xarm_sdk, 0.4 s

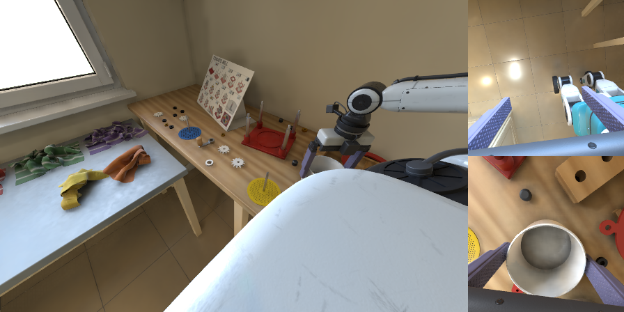R 155 -521 58, -1 0 -100, -71 -71 0, 128. L 257 270 308, 0 0 -100, 0 -100 0, 128. Base. Head -46 43. Camera 128 -59 464, 51 -52 -68, -72 -70 0
right.set_servo_cartesian([155.0, -520.9, 58.3, 179.7, 0.1, -44.9])
right.set_gripper_position(848)
left.set_servo_cartesian([256.9, 270.5, 308.1, 180.0, 0.0, 0.0])
left.set_gripper_position(850)
base.move(0.0, 0.0, 0.0)
head.move(-45.7, 43.0)

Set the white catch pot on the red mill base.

right.set_servo_cartesian([155.0, -521.1, 58.4, 179.7, 0.1, -44.9])
right.set_gripper_position(736)
base.move(0.1, 0.1, 0.0)
head.move(-45.6, 43.0)
